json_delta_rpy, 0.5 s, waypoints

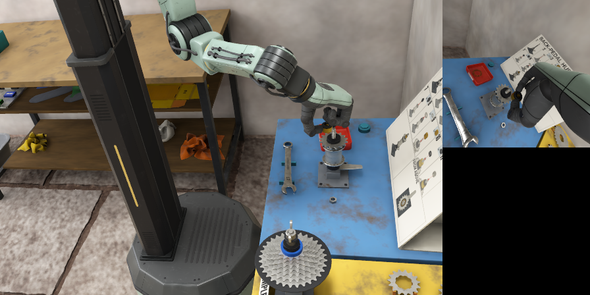R 527 -289 994, 4 1 -100, 87 50 4, 10, tips 22 35 129, 24 75 131, 8 54 75, -14 52 68. Base. Camera 491 -1179 1679, -20 76 -62, 98 14 -14

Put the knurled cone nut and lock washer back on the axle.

{"arm": {"position": {"x": 20.2, "y": 29.1, "z": -12.0}, "rotation": {"roll": 0.3, "pitch": 0.3, "yaw": 16.0}, "grip": 0.00, "thumb": {"thumb_x": 2.0, "thumb_y": 9.0, "thumb_z": -3.0}, "index": {"index_x": 1.6, "index_y": -10.0, "index_z": -4.4}, "middle": {"middle_x": 0.0, "middle_y": 0.0, "middle_z": -0.1}, "ring": {"ring_x": 0.0, "ring_y": 0.1, "ring_z": 0.0}}, "base": {"forward": 0.2, "left": 0.0, "turn_left": 0.0}}
